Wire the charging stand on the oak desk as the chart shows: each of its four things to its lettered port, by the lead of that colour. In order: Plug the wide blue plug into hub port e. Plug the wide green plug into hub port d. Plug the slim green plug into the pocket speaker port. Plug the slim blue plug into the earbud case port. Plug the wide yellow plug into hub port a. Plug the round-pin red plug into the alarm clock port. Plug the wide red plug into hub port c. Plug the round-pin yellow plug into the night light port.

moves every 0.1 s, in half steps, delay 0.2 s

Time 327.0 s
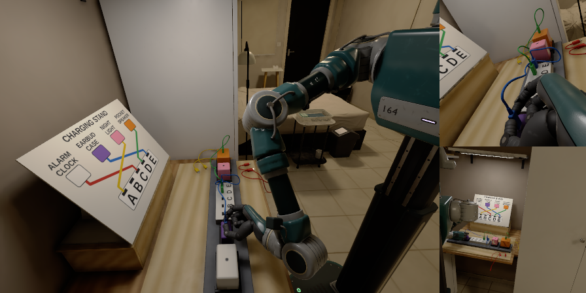C529 R495613344410542514509488599000t519536605i519558608m506545562r489543556l478542551e526542366

R503504497i504481487
R503506497
R502506496
R502508496
hold
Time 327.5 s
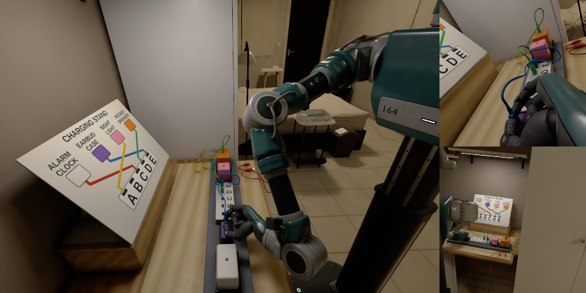C529 R495613344410542514509488599000t519537605i519558608m506545562r489543556l478542551e526543366

R503510497
R503508497
hold
hold
R503508497i504480486
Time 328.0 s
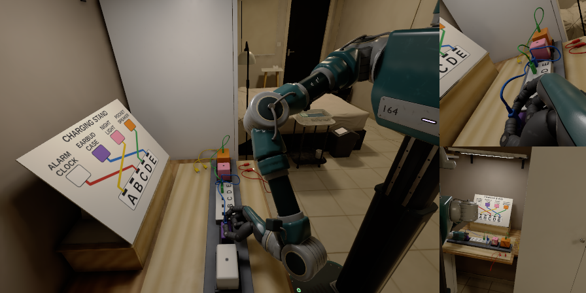C529 R495614344410542514509488599000t520537605i519558608m506545562r489543556l478542551e526543366

R505510496
R503512495
R503514495e506512500
R503514495e505516503
R505514496
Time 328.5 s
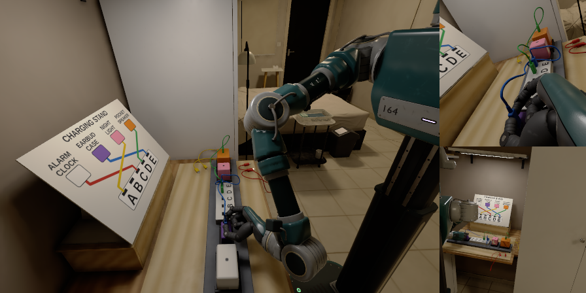C529 R495614344410541514509488599000t521538604i519558608m506545562r489543556l478542551e526544366

hold
hold
hold
Rt498516492i504479485
hold
